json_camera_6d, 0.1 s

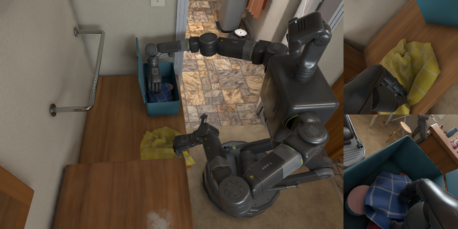R -89 -155 1328, -11 62 78, 22 78 -59, 44, tips 15 17 124, 21 76 125, 4 77 125, -12 77 121, -28 79 109. L 46 169 1122, -3 60 80, 99 12 -5, 0, tips 13 -40 125, 19 -52 126, 4 -50 126, -13 -47 122, -28 -49 109. Base. Camera 1021, 3 -60 -80
{"right": {"position": [-0.089, -0.155, 1.328], "rotation": [0.970, -0.108, 0.219, 0.219, 0.779, -0.588], "gripper": 0.044, "thumb": [0.015, 0.017, 0.124], "index": [0.021, 0.076, 0.125], "middle": [0.004, 0.077, 0.125], "ring": [-0.012, 0.077, 0.121], "little": [-0.028, 0.079, 0.109]}, "left": {"position": [0.046, 0.169, 1.122], "rotation": [0.128, -0.791, 0.599, 0.991, 0.121, -0.053], "gripper": 0.000, "thumb": [0.013, -0.040, 0.125], "index": [0.019, -0.052, 0.126], "middle": [0.004, -0.050, 0.126], "ring": [-0.013, -0.047, 0.122], "little": [-0.028, -0.049, 0.109]}, "base": [0.000, 0.000, 0.000]}

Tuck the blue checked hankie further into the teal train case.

{"right": {"position": [-0.089, -0.153, 1.331], "rotation": [0.970, -0.110, 0.215, 0.219, 0.773, -0.595], "gripper": 0.045, "thumb": [0.015, 0.016, 0.124], "index": [0.021, 0.076, 0.125], "middle": [0.004, 0.077, 0.125], "ring": [-0.012, 0.077, 0.121], "little": [-0.028, 0.080, 0.109]}, "left": {"position": [0.046, 0.169, 1.122], "rotation": [0.128, -0.790, 0.599, 0.991, 0.121, -0.053], "gripper": 0.000, "thumb": [0.018, -0.069, 0.112], "index": [0.020, -0.035, 0.119], "middle": [0.005, -0.041, 0.122], "ring": [-0.013, -0.047, 0.122], "little": [-0.027, -0.049, 0.109]}, "base": [0.000, 0.000, 0.000]}
